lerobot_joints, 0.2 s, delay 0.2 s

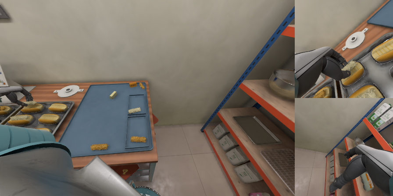R joints 77 57 -31 122 67 -107 45, 482 -299 271, 0 0 -100, 100 0 0, 96, tips 15 -12 123, 21 106 124, 4 106 125. L joints 123 122 -98 54 93 -61 -33, 131 831 82, 0 -1 -100, -78 -63 0, 17, tips 15 -31 124, 21 -63 125, 4 -63 125. Torso joints 251. Base. Head 32 44. Camera 161 43 490, 61 38 -69, 52 -85 0
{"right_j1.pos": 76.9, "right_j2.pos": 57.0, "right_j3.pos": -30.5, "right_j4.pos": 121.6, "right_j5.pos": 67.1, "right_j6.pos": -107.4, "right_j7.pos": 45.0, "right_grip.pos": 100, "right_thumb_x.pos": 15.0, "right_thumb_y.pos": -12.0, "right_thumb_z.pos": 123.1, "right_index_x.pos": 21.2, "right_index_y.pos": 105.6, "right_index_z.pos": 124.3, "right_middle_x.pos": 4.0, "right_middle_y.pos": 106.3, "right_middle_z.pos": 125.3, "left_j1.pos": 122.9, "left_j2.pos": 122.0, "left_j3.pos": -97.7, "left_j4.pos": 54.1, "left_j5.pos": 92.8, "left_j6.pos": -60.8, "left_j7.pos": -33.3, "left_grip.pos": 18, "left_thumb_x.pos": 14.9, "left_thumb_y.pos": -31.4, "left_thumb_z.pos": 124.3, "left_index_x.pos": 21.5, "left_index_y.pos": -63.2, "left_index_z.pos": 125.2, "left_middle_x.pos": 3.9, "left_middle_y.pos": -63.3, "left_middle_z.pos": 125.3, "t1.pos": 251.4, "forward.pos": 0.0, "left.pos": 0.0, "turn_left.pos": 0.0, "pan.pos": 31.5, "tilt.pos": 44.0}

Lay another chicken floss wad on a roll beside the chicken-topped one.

{"right_j1.pos": 76.9, "right_j2.pos": 57.0, "right_j3.pos": -30.5, "right_j4.pos": 121.6, "right_j5.pos": 67.1, "right_j6.pos": -107.4, "right_j7.pos": 45.0, "right_grip.pos": 100, "right_thumb_x.pos": 15.0, "right_thumb_y.pos": -12.0, "right_thumb_z.pos": 123.1, "right_index_x.pos": 21.2, "right_index_y.pos": 105.6, "right_index_z.pos": 124.3, "right_middle_x.pos": 4.0, "right_middle_y.pos": 106.3, "right_middle_z.pos": 125.3, "left_j1.pos": 125.6, "left_j2.pos": 122.2, "left_j3.pos": -101.6, "left_j4.pos": 52.8, "left_j5.pos": 93.3, "left_j6.pos": -58.7, "left_j7.pos": -34.9, "left_grip.pos": 18, "left_thumb_x.pos": 15.0, "left_thumb_y.pos": -30.2, "left_thumb_z.pos": 124.4, "left_index_x.pos": 21.5, "left_index_y.pos": -64.2, "left_index_z.pos": 125.4, "left_middle_x.pos": 3.9, "left_middle_y.pos": -64.3, "left_middle_z.pos": 125.3, "t1.pos": 251.4, "forward.pos": -0.2, "left.pos": 0.0, "turn_left.pos": 0.0, "pan.pos": 31.4, "tilt.pos": 44.0}
